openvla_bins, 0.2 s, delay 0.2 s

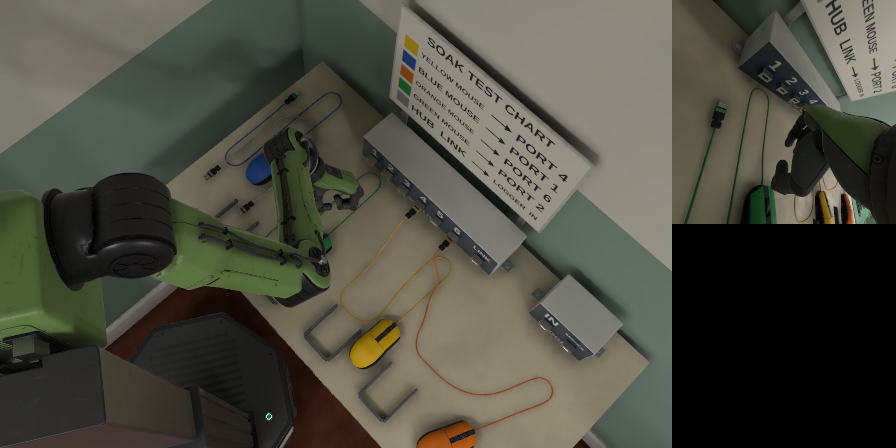R 5 -30 1412, 1 72 70, 97 -18 18, 13, tips 17 27 106, 18 67 108, 6 43 74, -10 40 66. Base. Camera 1376, -1 -35 -94

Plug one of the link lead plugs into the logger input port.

105 128 133 122 139 157 35 128 128 128 128 128 128 128 128 128 128 128 128 128 128 128
